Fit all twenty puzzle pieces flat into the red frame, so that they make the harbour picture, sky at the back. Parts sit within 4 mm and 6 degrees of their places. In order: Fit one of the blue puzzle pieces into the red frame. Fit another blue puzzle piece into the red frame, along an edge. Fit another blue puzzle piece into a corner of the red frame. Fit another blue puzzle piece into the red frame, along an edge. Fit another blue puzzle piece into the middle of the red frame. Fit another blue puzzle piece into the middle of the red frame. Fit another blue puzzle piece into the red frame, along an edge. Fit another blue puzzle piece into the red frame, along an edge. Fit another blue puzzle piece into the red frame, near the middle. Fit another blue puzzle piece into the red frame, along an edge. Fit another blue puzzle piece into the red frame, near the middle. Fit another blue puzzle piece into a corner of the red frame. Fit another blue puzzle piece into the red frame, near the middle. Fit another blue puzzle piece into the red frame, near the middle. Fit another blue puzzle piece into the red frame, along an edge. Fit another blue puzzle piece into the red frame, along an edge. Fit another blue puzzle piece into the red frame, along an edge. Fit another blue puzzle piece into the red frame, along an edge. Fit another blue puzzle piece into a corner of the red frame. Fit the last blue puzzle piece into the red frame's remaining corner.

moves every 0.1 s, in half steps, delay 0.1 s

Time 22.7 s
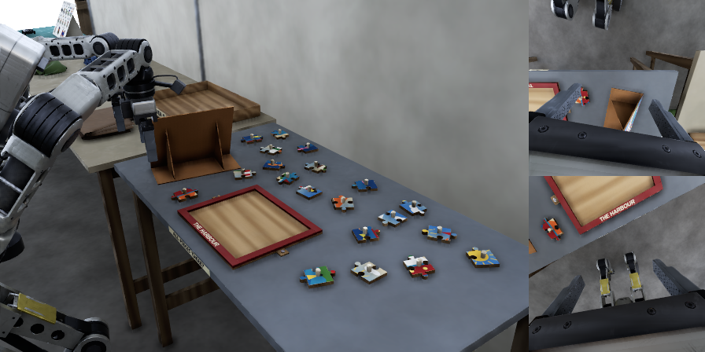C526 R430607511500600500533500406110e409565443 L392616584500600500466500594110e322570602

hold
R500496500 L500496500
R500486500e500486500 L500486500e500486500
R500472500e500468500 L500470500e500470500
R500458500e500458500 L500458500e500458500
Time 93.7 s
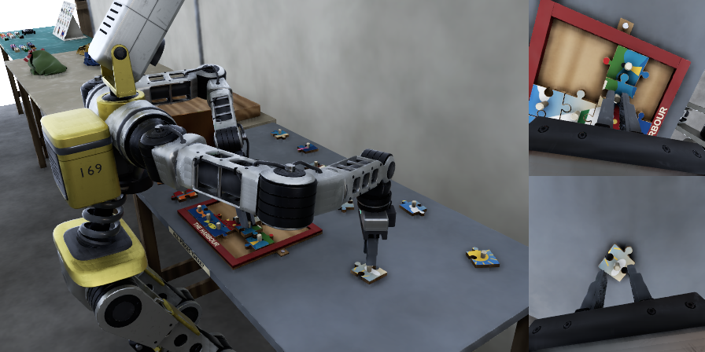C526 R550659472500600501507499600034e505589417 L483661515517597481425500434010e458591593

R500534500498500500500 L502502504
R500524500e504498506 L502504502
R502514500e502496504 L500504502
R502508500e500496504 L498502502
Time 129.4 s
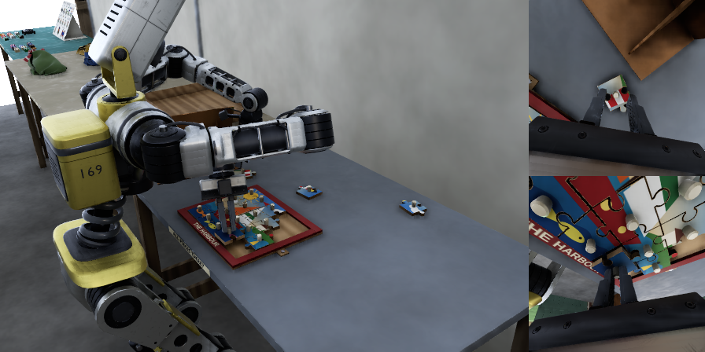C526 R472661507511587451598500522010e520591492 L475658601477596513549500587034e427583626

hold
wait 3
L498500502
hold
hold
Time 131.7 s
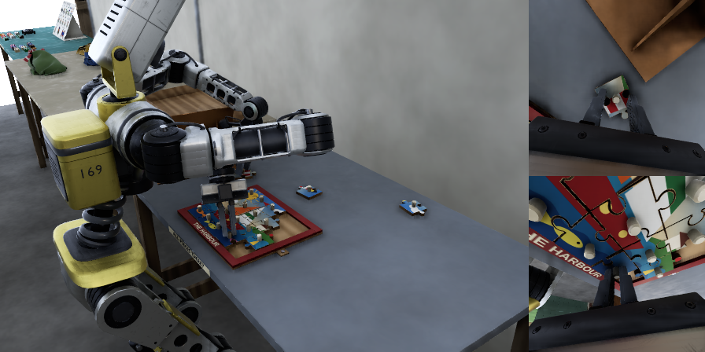C526 R472664506511587452598500522010e520593491 L475665601477597512549500587034e428587626

hold
hold
R500502500500500500524 L500500500500500498466
R500498500500504500500 L500496500500498498500
R500478500500520500500 L500472498502484500500
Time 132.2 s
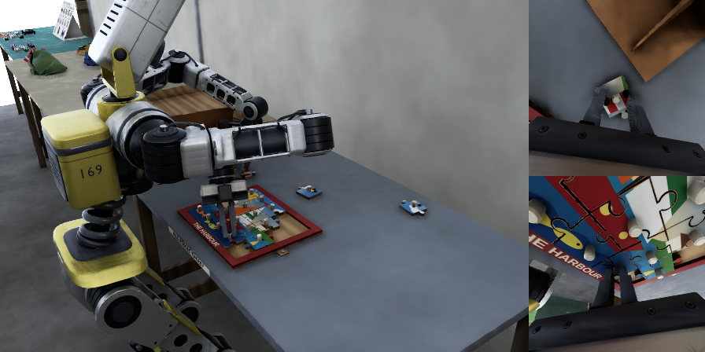C526 R472664506511587451598500521027e520593492 L475665601478597512549500587017e427586626

R504454502502542500500 L503446490500468500500e496470500
R531446510502564500500 L513440457500452500500e517468487
R565452519500580500500 L524448420500440500500e538478475
R586470524500588502500 L532470394500434500500e548492467
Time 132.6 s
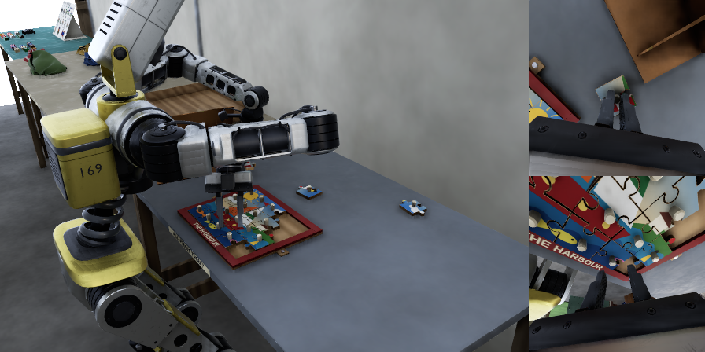C526 R474656508497587451600499492034e523589483 L476656597476597507529500596010e428582625

R594488529500588502500 L534488384500432500500e555498460
R598498531500586500500 L535500380498432500500e555502456
R600500531500586500500 L535500380498432500500
R600500529500588500500 L535500382500432500500
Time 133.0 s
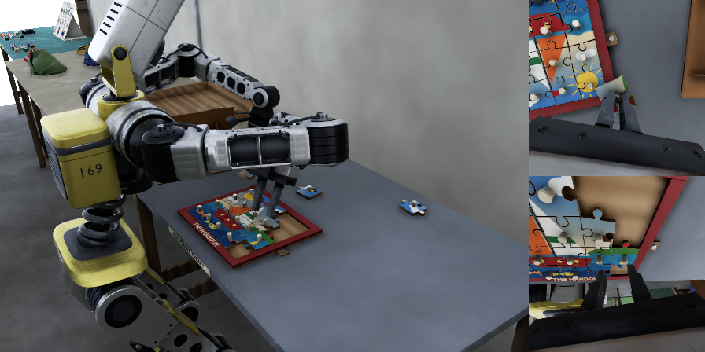C526 R494652513466587464574500432034e524587464 L483652573475597495479499598010e440581616

R600500529500588500500 L537500382500432500500
R600500531500588498500e498502476 L537500380500432498500e546500443
R600502531498586498500e497500484 L535500382500432498500e542496441
R600502531500586498500e499504488 L535500382498432498500e541492435
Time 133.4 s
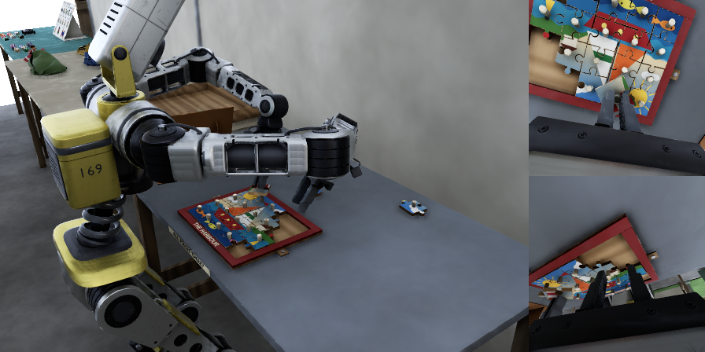C526 R517652520451587492515500401034e523589456 L490652547480597484434499575010e451582604

R600502531500588500500e499506490 L536504384498434500500e539492427
R602500533500588500500 L534508390500436500500
R602500533500588498500 L529512402500442498500
R600500533500588498500 L523518429500456498500
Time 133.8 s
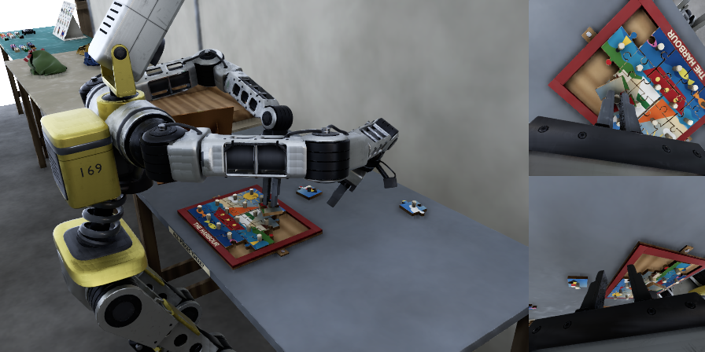C526 R539652526456587524451499413034e523590454 L497653522490597476406499534010e459580588

R600502531500588498500 L515522457500470498500
R602502533500588500500 L507532480
R602500533500588500500e502492524 L502536496498496498500
R602502533500588498500e504486532 L502526502
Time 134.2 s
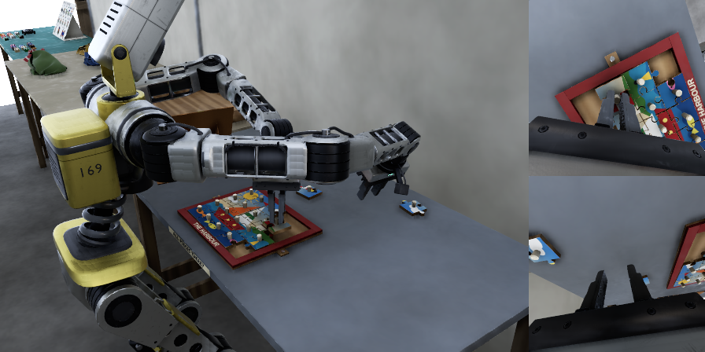C526 R562652532480587545408499462034e523590456 L501658510497597475401499511010e462582579

R600506533500586498500 L500510502500500500500
R592514531500582498500 L500500500
R580522528500574498500
R557526520500556498500
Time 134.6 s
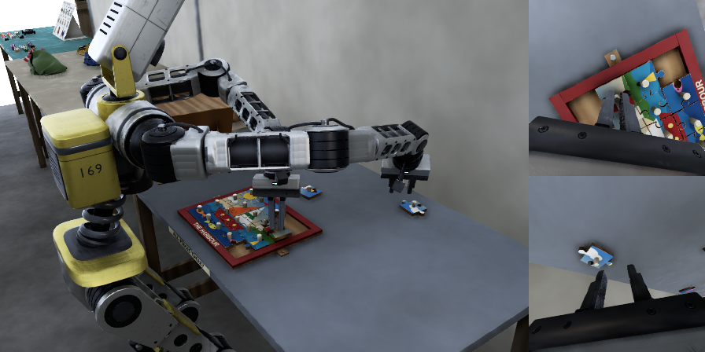C526 R584653538512587548403499525034e524589465 L501661510497597474401500511010e462584579

R533526514498538498500
R513516509498518498500
R504506506
hold
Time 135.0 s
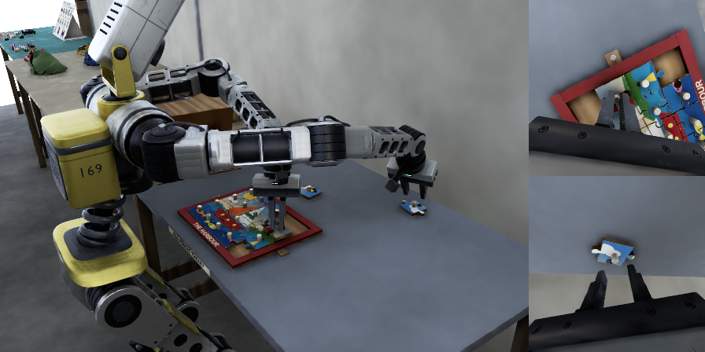C526 R592658540526587542416500554034e524591473 L501661510497597474401500511010e462584579

R498502502500500500500
R498500500
hold
R500502500
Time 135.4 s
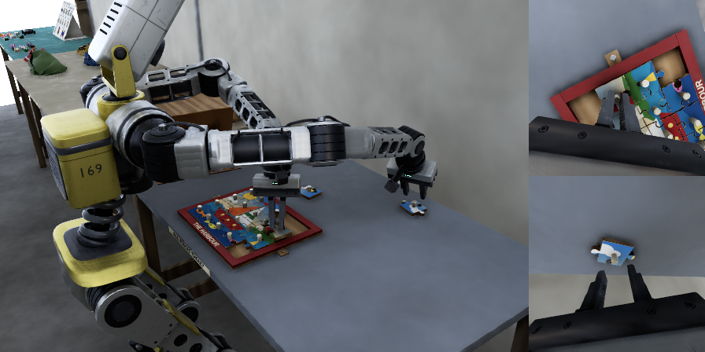C526 R592658541527587542416500554034e524591473 L501661510497597474401500511010e462584579

R500516500 L500500502
R500530500 L502500504500498500500
R500532500 L502502502
R500526500 L500504500
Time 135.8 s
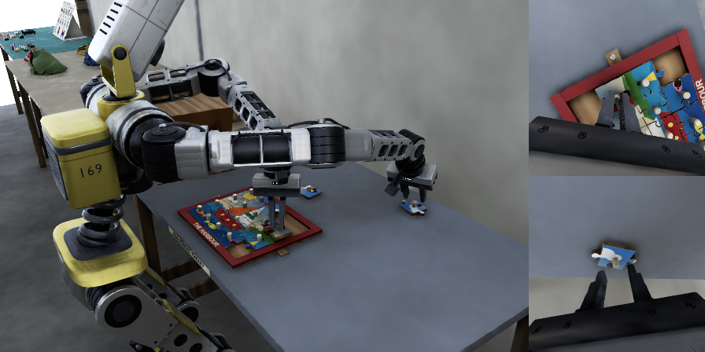C526 R592661540527587542416500554034e524593474 L501661511497597474401500511010e462584580

R500514500 L500508500
R500508500 L500512500
L500512500
L500510500
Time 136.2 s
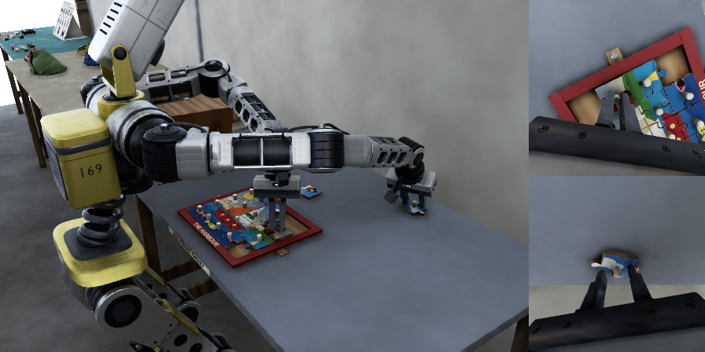C526 R592665540527587542416500554034e524595475 L501663511497597475401500510010e462585579

L500506500
hold
R500500500
hold
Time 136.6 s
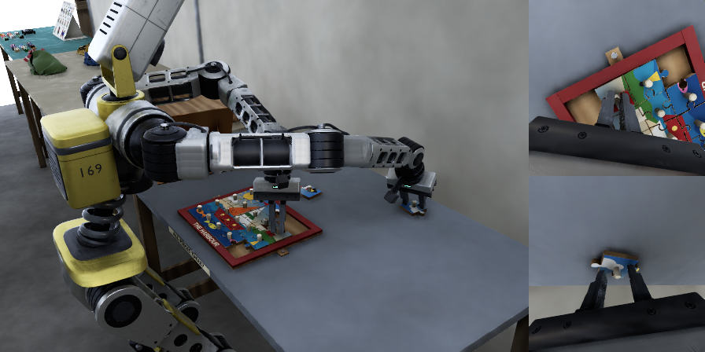C526 R592665540527587542416500554034e524595475 L501664511497597474401500510010e462586579

R500500500500500500466 L500502500500500500524
hold
L500502500
hold
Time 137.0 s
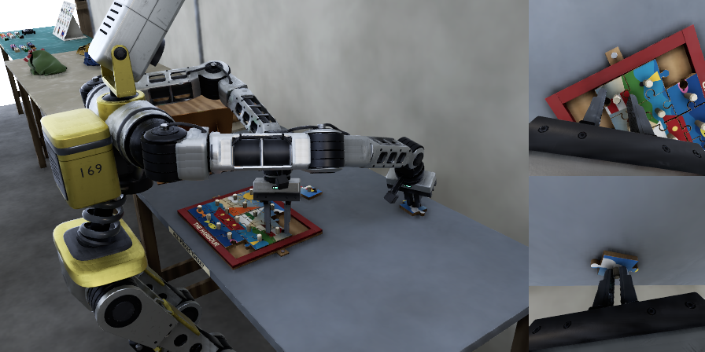C526 R592665540527587542416500554010e524595475 L501664511497597474401500510034e462586579

R500496500500498500500 L500496500
R500478500500480498500 L500470502502504500500
R496458500500458498500 L495442508504510500500e496462504
R474446498500436500500 L477426534506514498500e484444531
R448446496500420502500 L459424565508516499500e470440560
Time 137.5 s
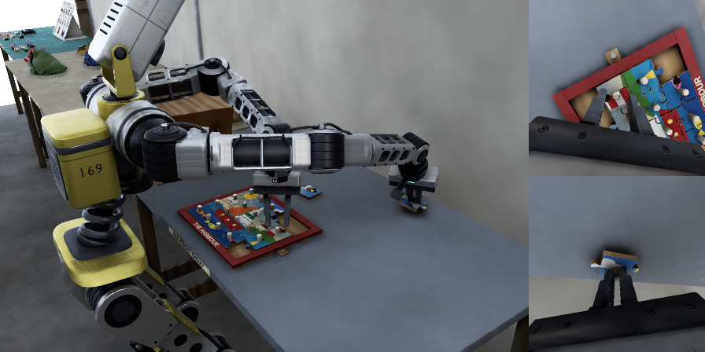C526 R592660540521587545408501540010e524595475 L501658512497597476401500514034e462582580

R428460491500412500500 L447432588508518499500e456442577
R413480490500410500500 L439444596508518501500e446450584
R407494487500410500500 L437450600508518501500e438458584
R405498487500410502500 L436452602508518499500e428464583
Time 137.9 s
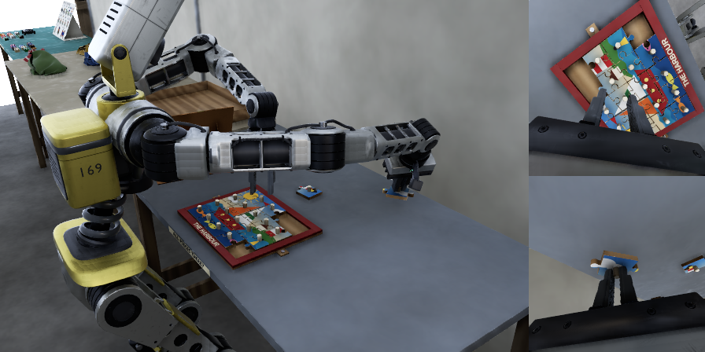C526 R575652539486587548404501470010e524593472 L488642531495598483404500528034e450567600

R403500485500410502500 L436452602508518499500e420468578
R403502485500408500500 L438452602508518499500e415472572
R405502485498410500500 L438452602508520499500e407478567
R407502485498410500500 L436452602508518499500e401486561
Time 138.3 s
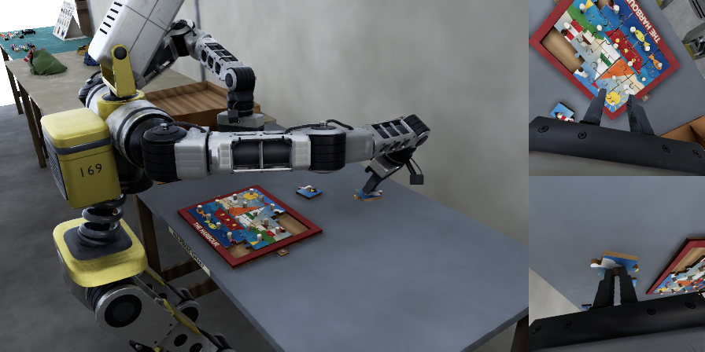C526 R557652536462587532437501422010e524593472 L477632551496599488408501539034e436562613

R407502485498410500500 L437452600508518499500e396492555
R407500485498410500500 L437452600506518498500e390498548
R407500485500410502500 L436452602506518498500e387506540
R409502485500412502500 L437452600508518499500
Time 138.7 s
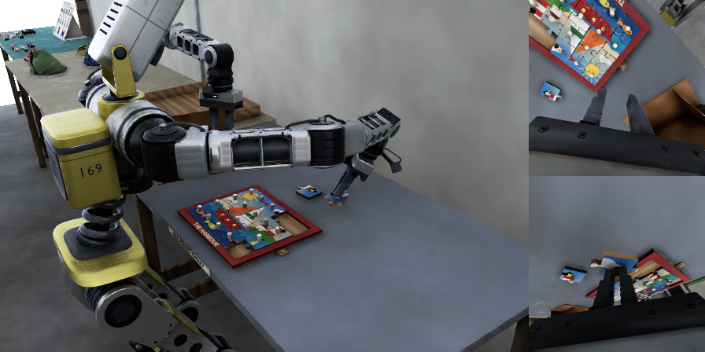C526 R537652533451587500500500400010e524591475 L464622572497600494414501551034e414560626

R411504485498412500500 L441454594508518499500
R413502486500412500500 L448460586506516498500
R417508488500418500500 L459470567504512498500
R427514489500426500500e494488530 L473480544504508498500
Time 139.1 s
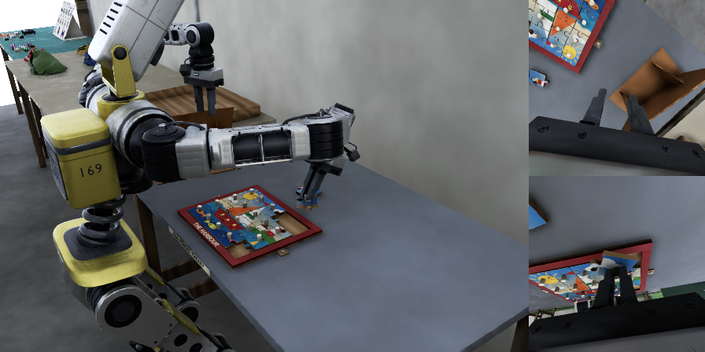C526 R517652531461587469563500422010e523590478 L452612593500600498422501562034e391565631

R447516490498444502500e494492528 L486490521
R468518496500464502500
R486530499500482500500
R496536500
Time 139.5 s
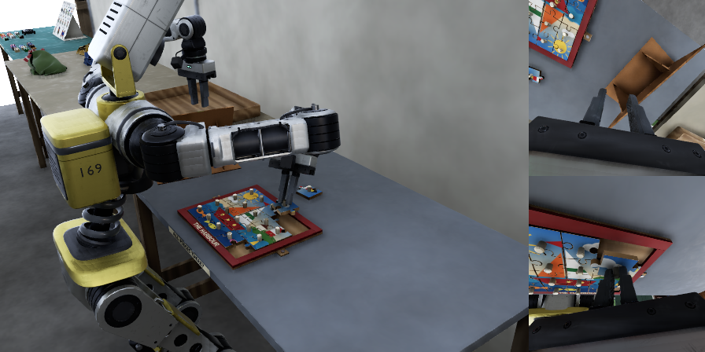C526 R505656529478587455590500456010e522589484 L448609599501600500424501565034e385567632

R498524500
R500508500
hold
hold
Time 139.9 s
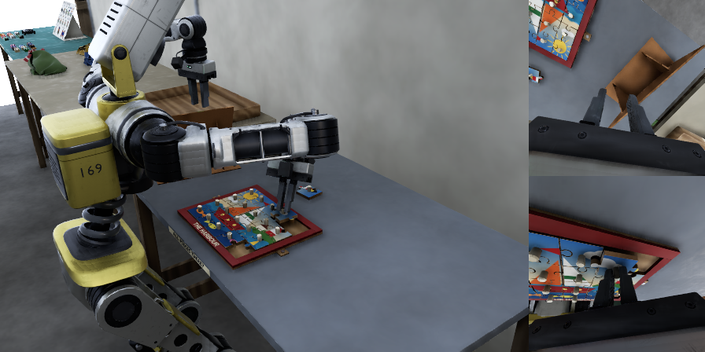C526 R505661529479587455591500458010e522591485 L448609599500600500424500565034e385567632

R502504500
R502506498
R500510498
R500512500
R500512500
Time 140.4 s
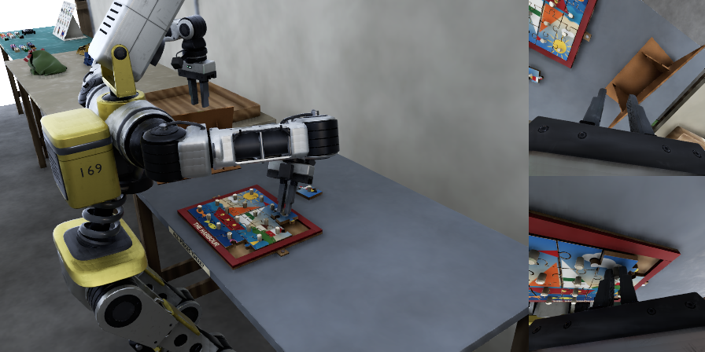C526 R505662529479587455591500458010e522592485 L448609599500600500424500565034e385567632

R500510500
R500506500
hold
hold
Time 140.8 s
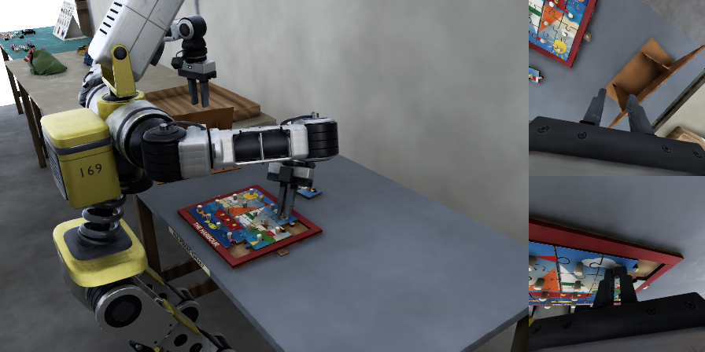C526 R505664529479587455591500458010e522593485 L448609599500600500424500565034e385567632

R500502500500500500524
hold
hold
hold
R500484502504510498500
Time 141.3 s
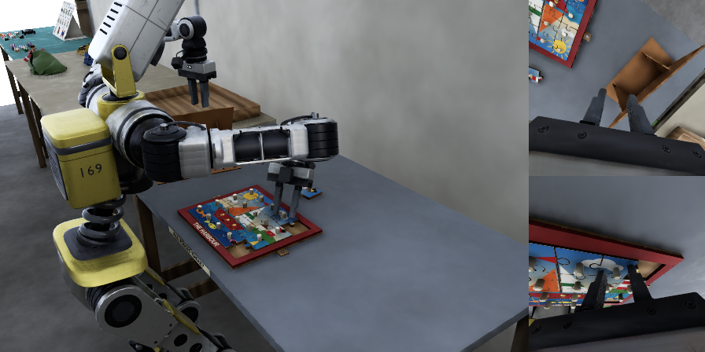C526 R505664529479587455591500458034e522593485 L448609599500600500424500565034e385567632

R502454504512532495500
R514440527519556487500
R533450569524576480500
R549468604524588474500e497476512 L500500502
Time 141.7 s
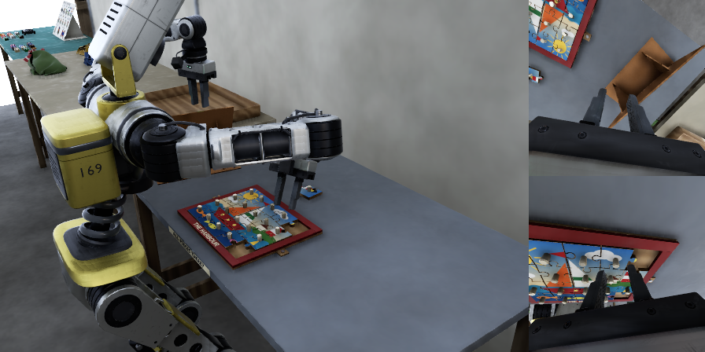C526 R506656531475591467579500438034e523589479 L448609598500600500424500565034e385567632

R556486616520592469500e491478535
R556504614514588469500
R552518606508584469500
R542528583504570472500
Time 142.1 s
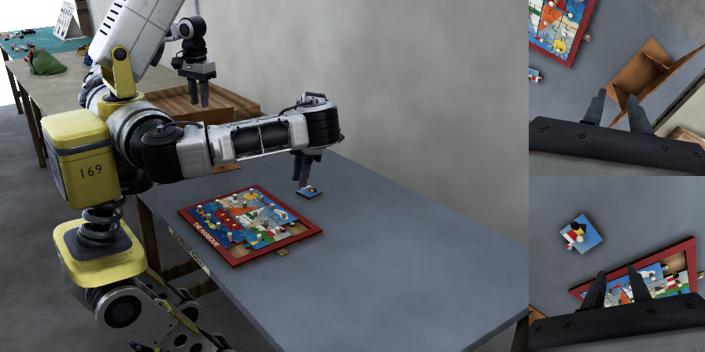C526 R518653554484599496524500403034e522585486 L448609599500600500424500565034e385567632

R526534554502550478500
R514528529501528486500
hold
R502504502500502498500
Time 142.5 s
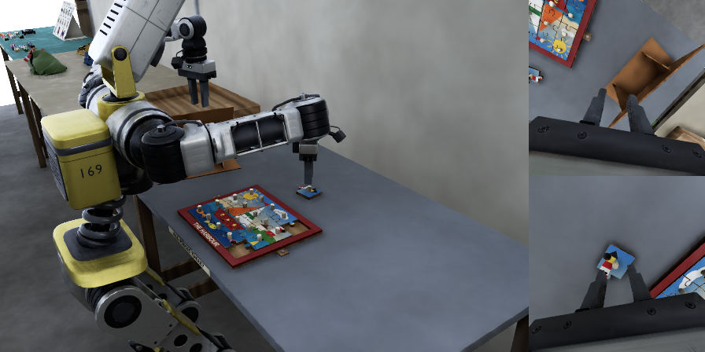C526 R524658567499600500484500401034e518587497 L448609599500600500424500565034e385567632

hold
R500500500
R500508498
R500524498
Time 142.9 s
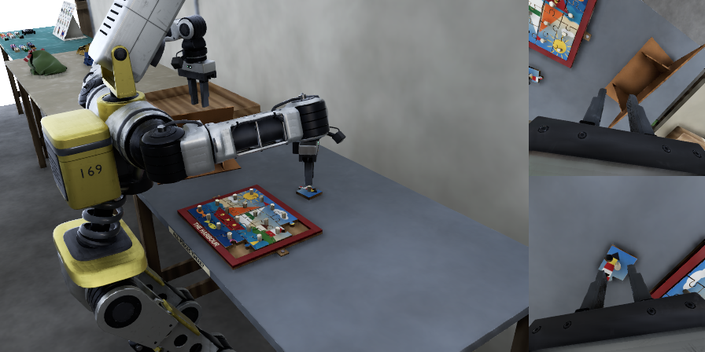C526 R525659567500600500483500401034e518587497 L448609599500600500424500565034e385567632

R500534498
R500530500
R500518500
R500510500
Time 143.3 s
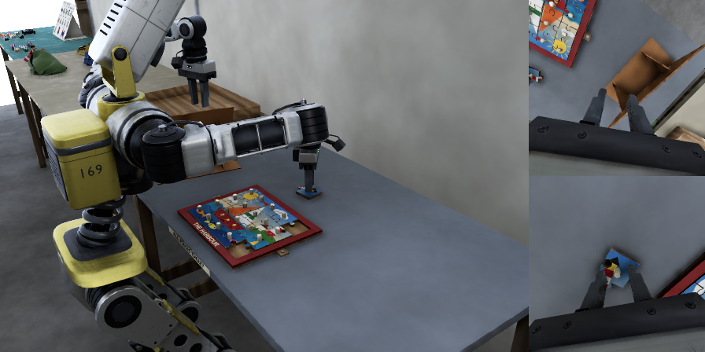C526 R525665567500600500483500401034e518590498 L448609599500600500424500565034e385567632

R500506500500500500466
hold
hold
hold
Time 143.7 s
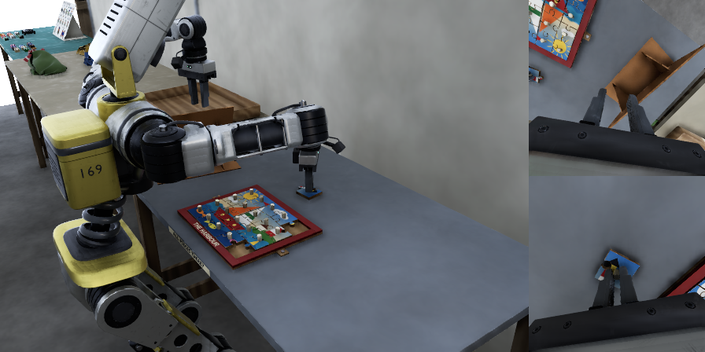C526 R525666567500600500483500401010e518591498 L448609599500600500424500565034e385567632

R500484500500490498500
R500458500500472498500
R495440480500452500500
R486440443500434502500
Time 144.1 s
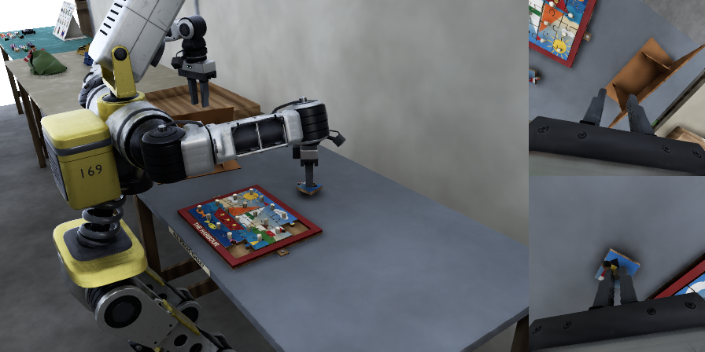C526 R524660567501600500498500400010e518589497 L448609599500600500424500565034e385567632

R480454410500422500500
R476476392498418500500e524474395
R472494386498418500500e516482393
R470502384498420502500
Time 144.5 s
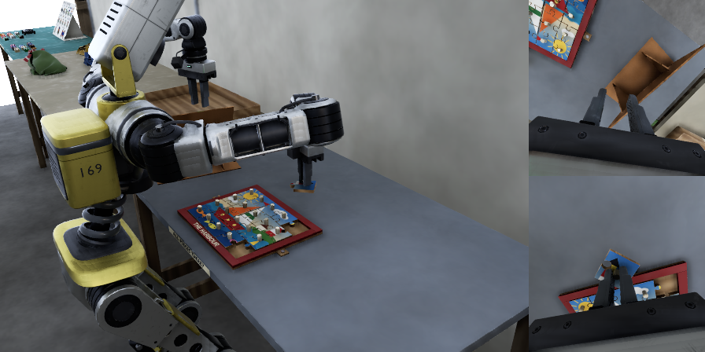C526 R520652547501600501553500415010e523582479 L448609599500600500424500565034e385567632

R472508388498422502500
R475512396498426500500
R478518414498438500500
R486522443498456502500
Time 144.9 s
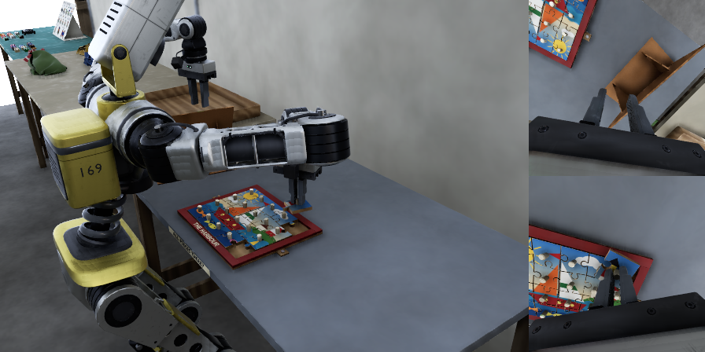C526 R513654522501600501592500462010e522582452 L448609599500600500424500565034e385567632

R492530469498476502500
R497538488500490500500
R500532496
R500516500
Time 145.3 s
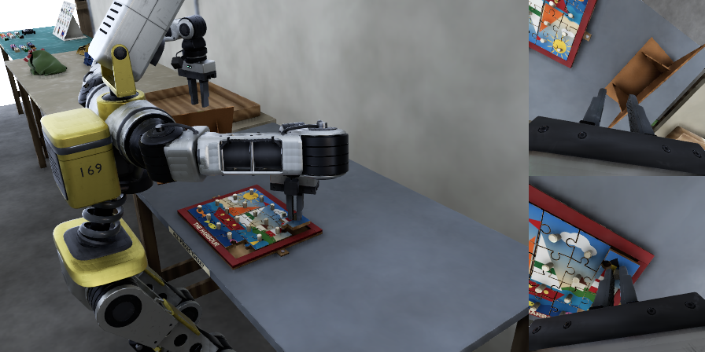C526 R512660518500600500596500473010e522585449 L448609599500600500424500565034e385567632

hold
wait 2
R502502500
R502506500500502500500
R500506500
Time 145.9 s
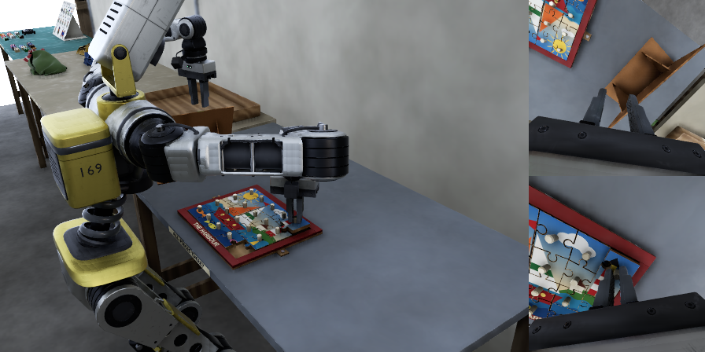C526 R512662518500600501596500473010e522586449 L448609599500600500424500565034e385567632

hold
R498502500
R498502498
hold
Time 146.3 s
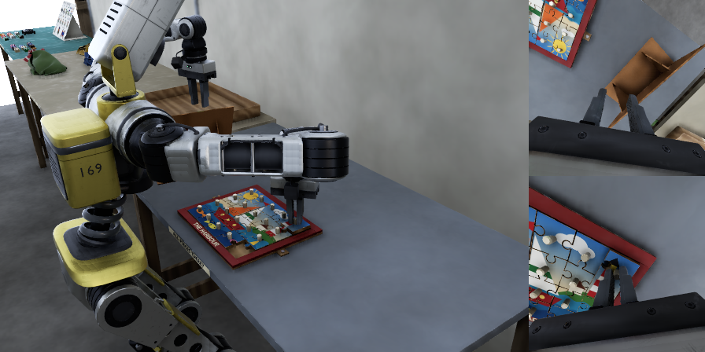C526 R512663518500600501596500472010e522586449 L448609599500600500424500565034e385567632

R502500498
R502504500
R502506502e502494506
R500508502
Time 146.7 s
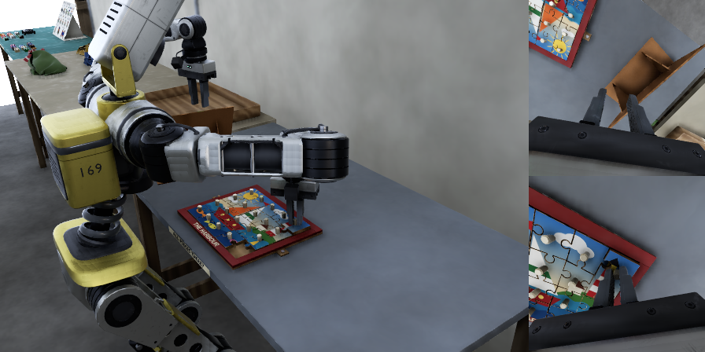C526 R512663518500600501596500472010e522587449 L448609599500600500424500565034e385567632

R500510500
hold
hold
hold
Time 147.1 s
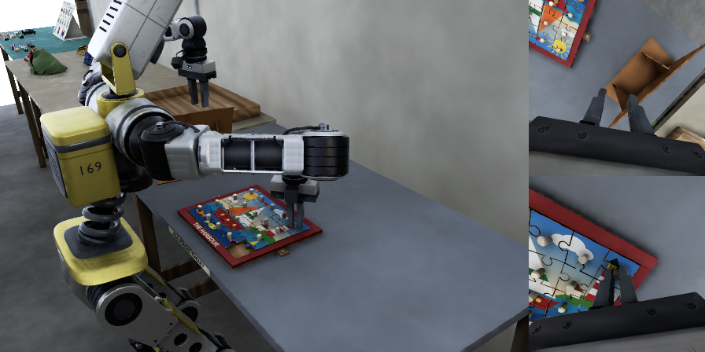C526 R512665518500600500596500472010e522586450 L448609599500600500424500565034e385566632

R500500500500500500524
hold
hold
hold
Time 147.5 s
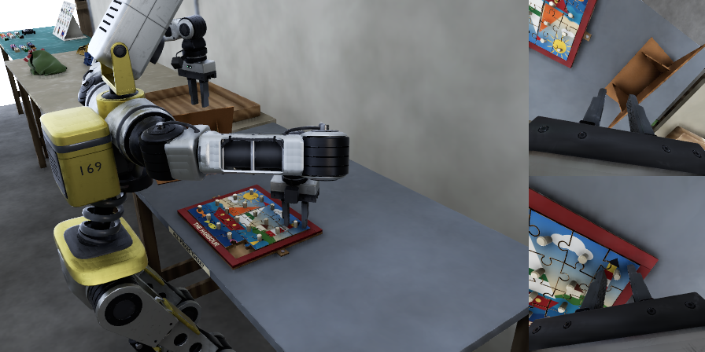C526 R512665518500600500596500472034e522586450 L448609599500600500424500565034e385566632

R500496500500502500500
R500474500500514500500
R500448496500526500500
R502424476500542500500
R505412454498552500500
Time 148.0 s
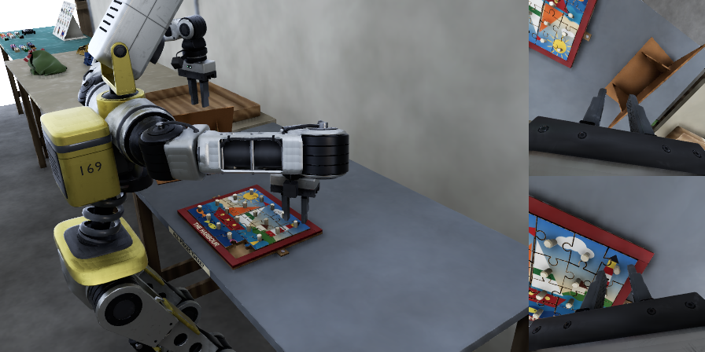C526 R512659518500600501593500462034e522584448 L448609599500600500424500565034e385566632

R508420438498554500500
R509436432500548502500
R508454444500536502500
R505470462498524500500
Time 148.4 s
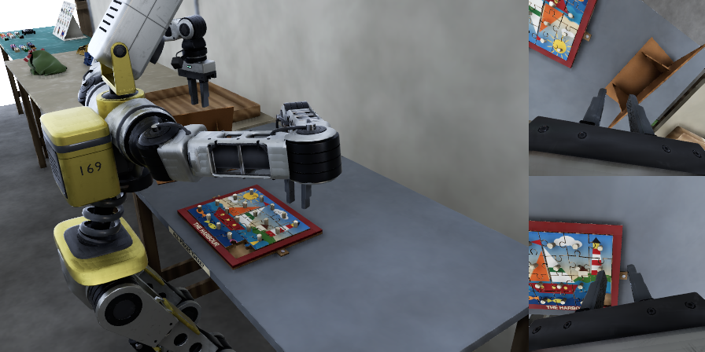C526 R514642505500600500572500430034e515580433 L448609599500600500424500565034e385566632

R501486482498512500500
hold
hold
R502500500500500500500
